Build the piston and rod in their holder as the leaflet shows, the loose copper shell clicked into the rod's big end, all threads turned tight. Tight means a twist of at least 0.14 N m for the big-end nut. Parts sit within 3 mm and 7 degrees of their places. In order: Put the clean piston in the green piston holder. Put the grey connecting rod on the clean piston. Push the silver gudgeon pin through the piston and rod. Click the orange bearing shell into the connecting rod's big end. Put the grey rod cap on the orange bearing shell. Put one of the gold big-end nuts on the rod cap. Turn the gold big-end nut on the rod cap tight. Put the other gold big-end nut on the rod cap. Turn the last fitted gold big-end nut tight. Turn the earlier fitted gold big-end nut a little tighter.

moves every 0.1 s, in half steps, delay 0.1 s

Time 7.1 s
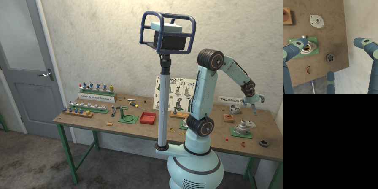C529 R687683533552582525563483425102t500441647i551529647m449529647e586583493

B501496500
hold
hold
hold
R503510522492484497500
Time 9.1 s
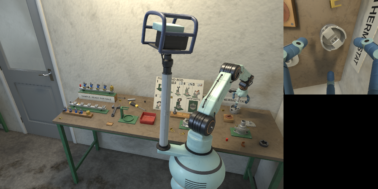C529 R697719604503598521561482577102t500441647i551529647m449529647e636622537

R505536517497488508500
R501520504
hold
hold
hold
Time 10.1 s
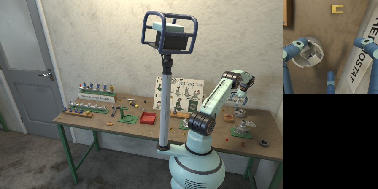C529 R698725608492598515552491585102t500441647i551529647m449529647e641635542

R516502442
R515514452
R509518469
R503512486
R499504496
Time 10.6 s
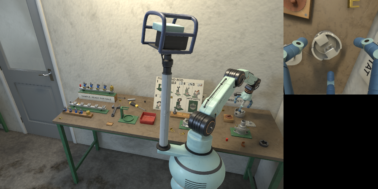C529 R701725596491598515553492584102t500441647i551529647m449529647e643629536

hold
hold
R499518502
R499534502501502498500
R499540502
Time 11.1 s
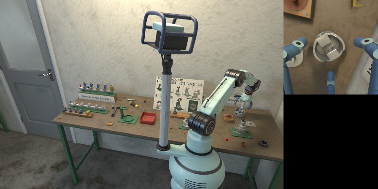C529 R701728595492598515553492584102t500441647i551529647m449529647e643630536

R500538500
R500532500
R500526500
R500516500
hold
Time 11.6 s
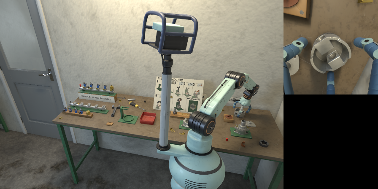C529 R701737595492598515554491584102t500441647i551529647m449529647e645634538

hold
hold
Rt500515500i490494500m510494500
hold
Ri490494500m510494500
Rt500507500i490494500m510494500
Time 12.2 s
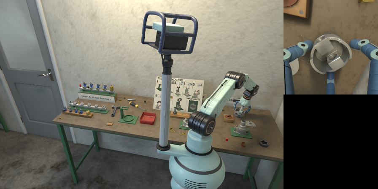C529 R701737595492598516554491584081t500453647i543525647m457525647e645634538

Rt500500499i498499500m502499500
Rt500505499i493496499m507496499
Rt500510498i487493498m512493498
Rt500511498i486492497m513493497
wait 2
R500474500
R494448498501498498500
R476424496504490489500
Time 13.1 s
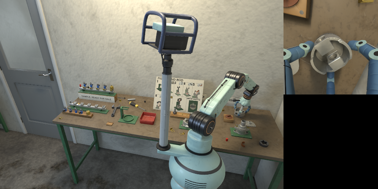C529 R701736595492598515554491584076t500455646i540523647m460523646e644633538

R454412492508482477500
R434408490514474467500
R422412487516468461500
R416416485515464458500
R412420486512462460500
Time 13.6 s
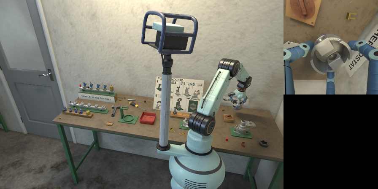C529 R688713594512596525532472590076t500455646i540523646m460523646e625607528

R408428485508458465500
R403434485506454466500
R399446486502450469500
R393454484499448472500
R391462485496446475500
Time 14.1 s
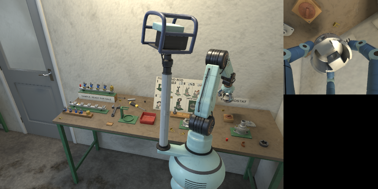C529 R663694591530586542481462591076t500455646i540523646m460523646e599588510

R389470484493444476500
R389476484490442480500
R388478486490442480500
R388482488492444480500
R388486488493444483500
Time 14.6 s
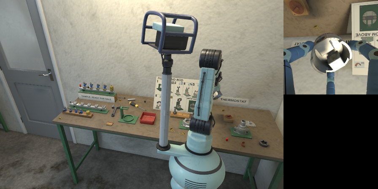C529 R632685587524582552430478568076t500455646i540523646m460523646e585583491

R386490486493444483500
R386492486493446483500
R394496488495450485500
R404498490496454488500i487492498m512492498
R430500495498466493500
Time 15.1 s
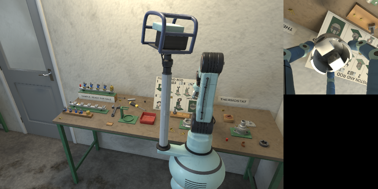C529 R601683584511582556403496525076t500455646i541523646m460523646e583582477

R455500497499480496500
R477498498499490497500
hold
R499500502499500502500
hold
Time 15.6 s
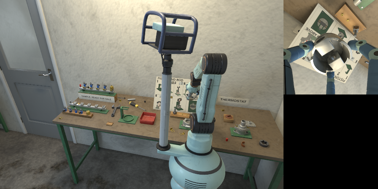C529 R590683583505583556400501506076t500455646i541523646m461522646e584582475

R500498500
hold
B500502500
B499506500
B498510500
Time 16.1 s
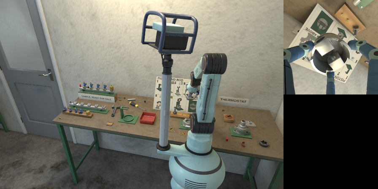C529 R590683583504583556400501507076t500455646i541523646m461522646e584582475

B496514500
B496519500
B495523500
B494526500
B494528499
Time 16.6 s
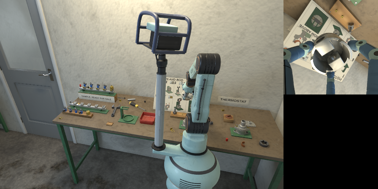C529 R581683584504583556400500507076t500455646i541523646m461522646e575582476

B494531499
B493533500
B492534500
B492536500
Rm511492498 B492537500
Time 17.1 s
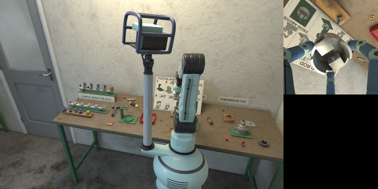C529 R563683585504583556400501507076t500455646i541523646m461522646e558582477

B492538500
B492537499
B492536499
B492535500
B493534500
